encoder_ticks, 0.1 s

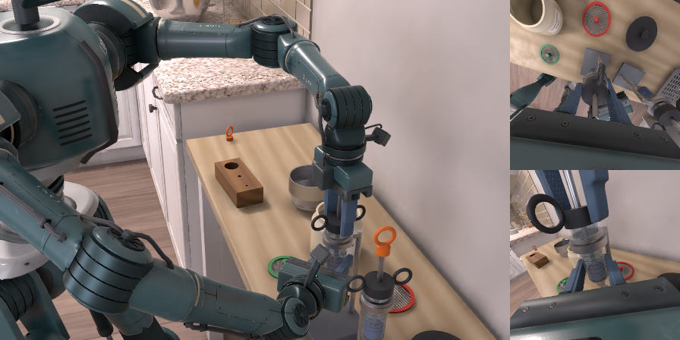R joints 77 20 -122 67 -138 -41 -142, 543 53 164, 17 98 -13, 98 -17 0, 35. L joints 92 15 -93 71 -88 88 -83, 543 53 245, 1 0 -100, 67 -75 1, 44. Torso joints 455. Base. Camera 687 -806 847, -28 82 -51, 95 32 0
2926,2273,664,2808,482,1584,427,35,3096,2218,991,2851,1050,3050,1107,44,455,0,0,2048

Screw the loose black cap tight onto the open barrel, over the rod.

2928,2272,663,2809,481,1588,428,25,3092,2219,999,2850,1050,3057,782,36,455,0,0,2048
